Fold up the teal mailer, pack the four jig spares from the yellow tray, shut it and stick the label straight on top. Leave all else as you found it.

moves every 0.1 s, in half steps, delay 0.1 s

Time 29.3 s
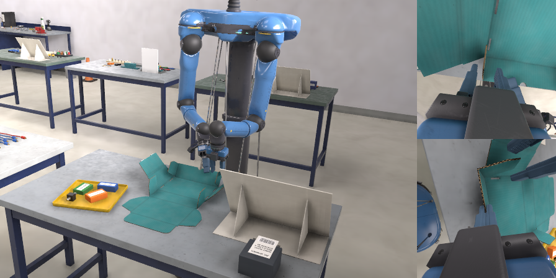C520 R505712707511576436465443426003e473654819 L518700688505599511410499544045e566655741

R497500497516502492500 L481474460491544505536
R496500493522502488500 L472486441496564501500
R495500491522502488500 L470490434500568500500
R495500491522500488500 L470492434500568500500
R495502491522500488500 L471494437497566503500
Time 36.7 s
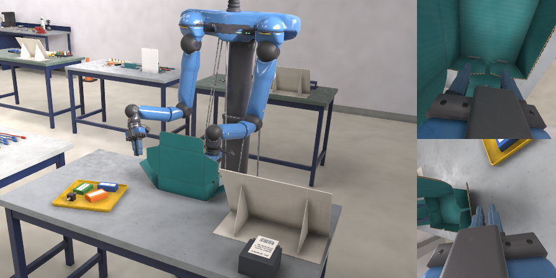C520 R417695715519579442419546535013e471655794 L510705673499600499545502589063e561653735

R499580498484508479520
R518562489481504476500
R536530480482504472538
R555500473482502465500
R566484468482500465530
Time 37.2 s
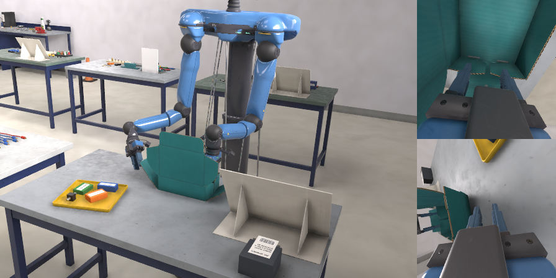C520 R421710712532562429435569532031e469655794 L510705673499600499545501589063e562653735

R570478467483500467500
R565480466487500474504
R562484467492500484500
R556488471
R551488474500500500500
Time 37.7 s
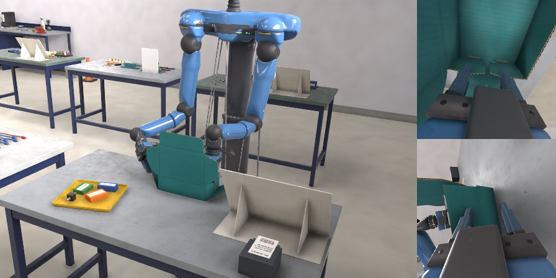C520 R439705703544545422454586523057e473656795 L510705673499600499545501589063e561653735

R548488477504500507503
R544488478506500515500
R538490480510500520500
R534494481514498527500
R531500484518498535500 L505520509
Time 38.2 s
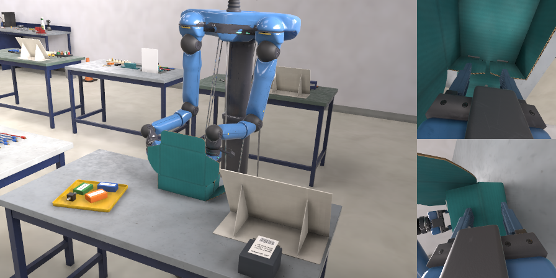C520 R451702697538555425443577528059e480656801 L510705673500600499545501589062e561653735

R526508487521500540500
R520514490521500542497
R514514492522500544500
R509516494524500543495
R505516495522500544500
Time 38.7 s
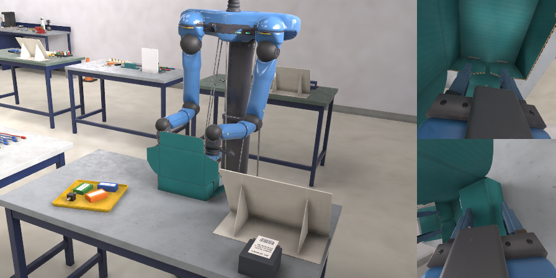C520 R457704695511578438419543540058e481656804 L510705674499600499545501589062e561653735

R501518498521500540490
R499520498520500536500
R496522501516500529488
R492524502510500520500
R490526503507500512490
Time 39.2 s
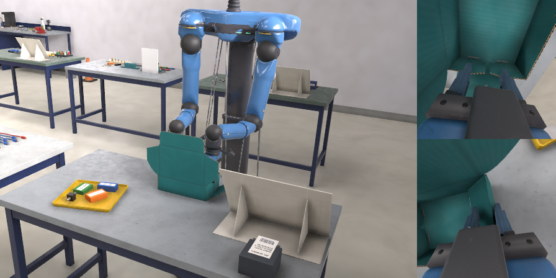C520 R457708695483586452411507544034e480656802 L510705673499600499544501590062e561653735

R489526505506500509488
R489524505504500507490
R487526506506500509500
R486528508506500509500
R482526509506500509500
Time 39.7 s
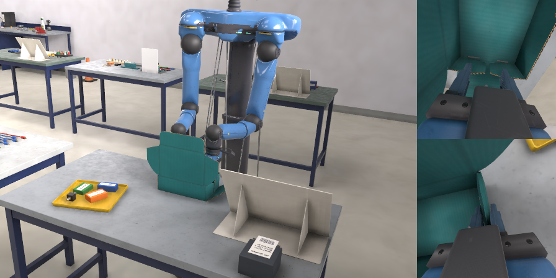C520 R454712696476586455410498544018e479656801 L510705674499600499545501590062e561653735

R480524510506500507495
R482526509503502505500
R484530508503502503500
R485530506
R488528503
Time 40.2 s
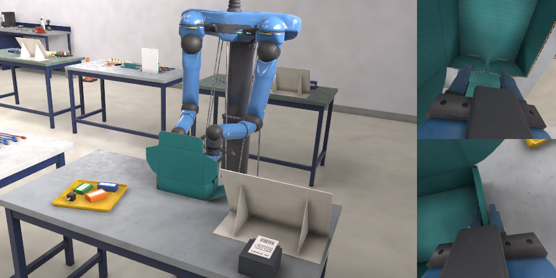C520 R452717697473586456410494544016e479656800 L510705674499600500544501590063e561653735

R489528505502500501506
R489528505
R489534505
R489536505502502499510
R489534505500500500506
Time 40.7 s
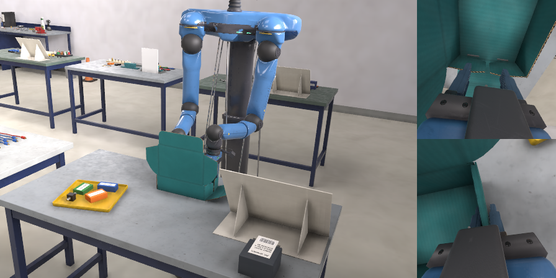C520 R452719697473586458410494544017e479656799 L510705674499600500544501590063e561653735

R488532503501500502500
hold
hold
hold
hold
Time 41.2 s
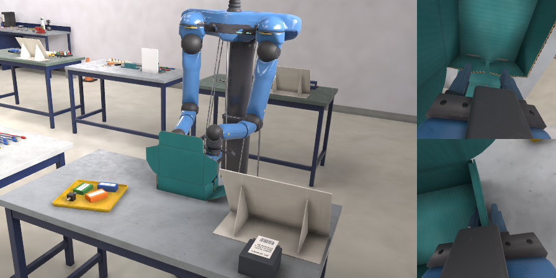C520 R452720697473587460411493544022e479656799 L510705674499600500544501590063e561653735

hold
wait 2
L503480503498500501494
L507442504495496503460
L518432491503476510460
L539450483517456516460
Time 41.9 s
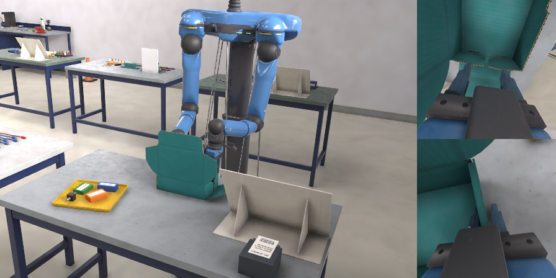C520 R452720698473588460411493544022e479656799 L512697675496600498541504591059e563654737

L553462475524444520463
L558468470527438522500
L558470468525436524500
L556472469524434527500
L551484468523434525500
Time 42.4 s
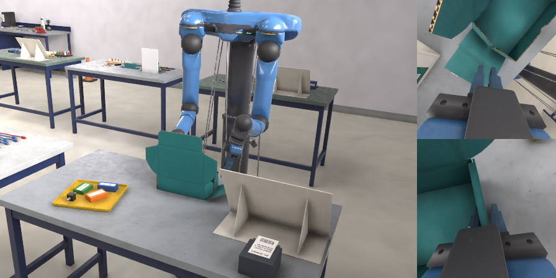C520 R452720698473588460411493544022e479656799 L528686668471595510486485598015e569654734

L544498461522436519500
L536516455515434519500
L531526452507432519500
L531532452503430518500
L531534452503432518500
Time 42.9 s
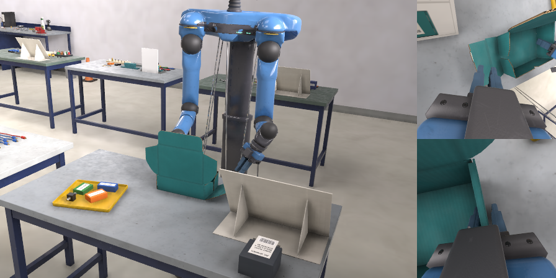C520 R452720698473588460410493544022e479656799 L540688659449586499440465572015e575655737

L525546462503444520500
L518560473503460520500
L508576483506478521500
L498586494506492523520
L479562506509496527500
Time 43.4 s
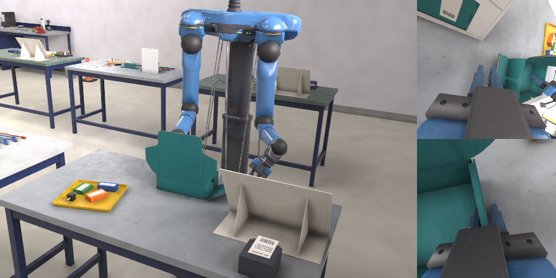C520 R452720698473588460410493544022e479656799 L547704651436574478424446537015e577656743

L457528518513498532538
L441502526516500535500
L434486530518500535531
L432482533516500529500
L425490537514502523505
